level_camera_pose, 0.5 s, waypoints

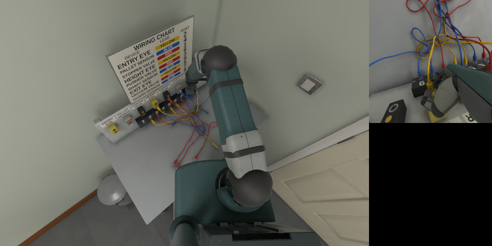R 48 799 711, 14 53 84, -34 82 -46, 1, tips 21 35 105, 19 58 107, 6 45 62. Camera 942, 0 88 47, 100 0 0
R512700428514553584466582454001t500500500i500500500m500500500

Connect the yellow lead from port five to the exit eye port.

R512699428514553584466582454010t500493501i500507500m500500501
